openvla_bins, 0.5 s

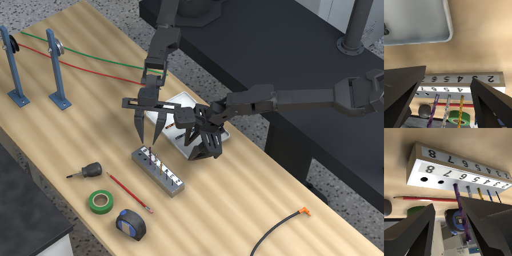R -114 31 1667, -11 98 14, 99 12 -6, 26. L -9 59 1666, -52 58 63, 21 80 -56, 45. Camera 1383, 3 -64 -77

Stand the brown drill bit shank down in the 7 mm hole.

109 106 134 128 131 130 98 138 62 187 146 94 86 80
